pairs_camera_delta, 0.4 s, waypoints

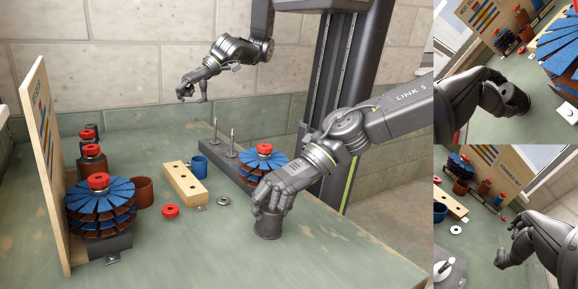R -78 -123 812, -20 93 31, -88 -3 -48, 26, tips 13 13 90, 13 66 91, 5 37 62, -8 34 55, -18 33 50. L 102 128 514, -21 92 32, 92 8 39, 44, tips 12 -10 104, 20 -67 105, 5 -67 105, -8 -34 53, -18 -33 48. Base. Camera 358, 4 -92 -39

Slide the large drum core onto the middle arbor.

R: position x=+0 y=+0 z=+0 rotation rx=-0.1 ry=+0.0 rz=+0.0 grip=+1 index index_x=+0 index_y=+0 index_z=+0 middle middle_x=+0 middle_y=+0 middle_z=+0 ring ring_x=+0 ring_y=+0 ring_z=+0 little little_x=+1 little_y=+0 little_z=-1 | L: position x=+0 y=-40 z=-11 rotation rx=-0.1 ry=+3.3 rz=+1.4 grip=-15 thumb thumb_x=+1 thumb_y=-16 thumb_z=-2 index index_x=-1 index_y=+9 index_z=-1 middle middle_x=+0 middle_y=+8 middle_z=-2 ring ring_x=+0 ring_y=+0 ring_z=-3 little little_x=+1 little_y=+0 little_z=-3 | base forward=+0 left=+0 turn_left=+0.0
